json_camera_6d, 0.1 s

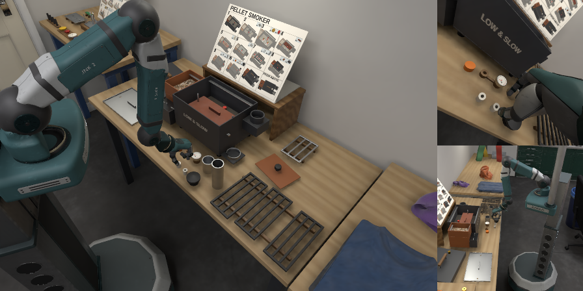R -141 57 1130, 1 71 70, 81 -42 42, 20, tips 15 23 124, 16 71 125, 6 44 74. Base. Camera 1658, 1 -71 -70
{"arm": {"position": [-0.141, 0.057, 1.130], "rotation": [-0.592, -0.561, 0.579, 0.806, -0.418, 0.419], "gripper": 0.020, "thumb": [0.015, 0.023, 0.124], "index": [0.016, 0.071, 0.125], "middle": [0.006, 0.044, 0.074]}, "base": [0.000, 0.000, 0.000]}

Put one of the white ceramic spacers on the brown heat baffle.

{"arm": {"position": [-0.137, 0.068, 1.136], "rotation": [-0.566, -0.583, 0.583, 0.825, -0.390, 0.410], "gripper": 0.020, "thumb": [0.015, 0.023, 0.124], "index": [0.015, 0.071, 0.125], "middle": [0.006, 0.044, 0.074]}, "base": [0.000, 0.000, 0.000]}
